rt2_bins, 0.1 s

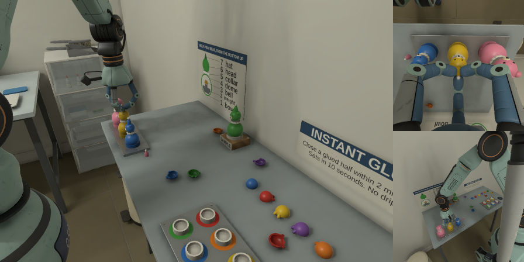R 274 319 902, 0 -1 -100, 49 87 0, 7, tips 0 -12 132, 10 6 132, -10 6 133. Base. Camera 145 -501 1239, 38 79 -47, 89 -45 -4

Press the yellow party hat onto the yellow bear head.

0 128 128 129 128 128 128 255 128 124 130 132 131 131 124 130 131 128 128 128
